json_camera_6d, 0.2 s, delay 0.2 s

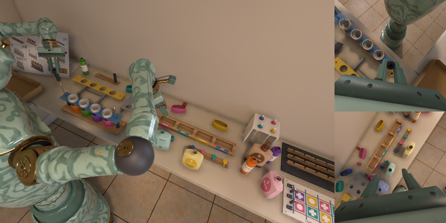R -20 -19 782, 31 53 79, 33 72 -61, 63. L -590 -212 987, -3 93 36, -99 1 -11, 19. Base. Camera 902, 8 -67 -74
{"right": {"position": [-0.020, -0.019, 0.782], "rotation": [0.889, -0.456, -0.048, 0.334, 0.716, -0.612], "gripper": 0.063}, "left": {"position": [-0.590, -0.212, 0.987], "rotation": [0.112, 0.361, -0.926, -0.993, 0.014, -0.115], "gripper": 0.019}, "base": [0.000, 0.000, 0.000]}

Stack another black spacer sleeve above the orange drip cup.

{"right": {"position": [-0.020, -0.019, 0.782], "rotation": [0.889, -0.456, -0.048, 0.335, 0.716, -0.612], "gripper": 0.063}, "left": {"position": [-0.590, -0.207, 0.991], "rotation": [0.109, 0.363, -0.925, -0.993, 0.008, -0.114], "gripper": 0.013}, "base": [0.000, 0.000, 0.000]}
